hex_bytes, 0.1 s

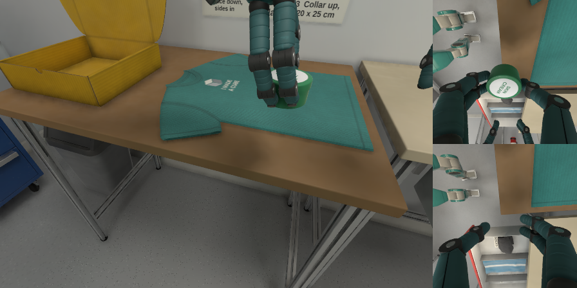R 241 93 196, -1 100 1, 35 0 94, 51, tips 0 -34 146, 12 34 147, -12 33 147. L 86 109 249, 26 96 -13, 42 1 91, 47, tips 0 32 145, 12 -32 146, -12 -32 146. Base. Head 20 40. Camera 1040, 0 64 77, 100 0 0

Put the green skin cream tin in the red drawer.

800800800800800800989800800800800800800800800800800800800800800800BDF8008008008008008008008008008017EF7FF800800
